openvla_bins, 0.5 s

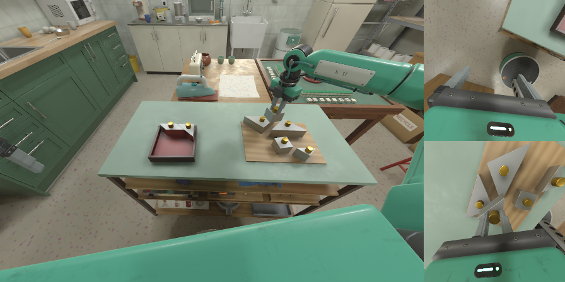R 287 -142 631, 0 65 76, 53 65 -55, 25. L -488 71 339, 0 65 76, 99 -12 10, 110. Base. Camera 553, 0 -65 -76

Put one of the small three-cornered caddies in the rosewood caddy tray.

33 149 110 128 175 183 0 128 128 128 128 128 128 255 128 128 128
